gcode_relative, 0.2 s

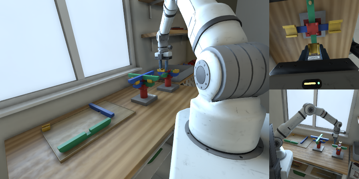R 286 -594 171, 0 -1 -100, -92 39 0, 33. Base. Camera 150 319 371, 36 -87 -35, -93 -35 -11

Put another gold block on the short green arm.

G91 G1 X1.3 Y3.5 Z-3.1 A0.0 B0.0 C0.0 S0.5
